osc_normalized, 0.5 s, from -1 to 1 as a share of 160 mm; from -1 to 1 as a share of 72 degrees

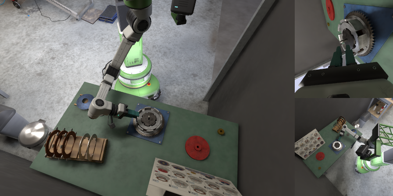R 745 -121 122, 20 84 -50, -11 -49 -87, 16. Base. Camera 1136 -158 970, -49 13 -86, 24 97 1

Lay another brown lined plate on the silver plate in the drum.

[-0.084, -0.728, 0.154, -0.276, -0.038, -0.092, 0.67, 0.000, 0.000, 0.000]
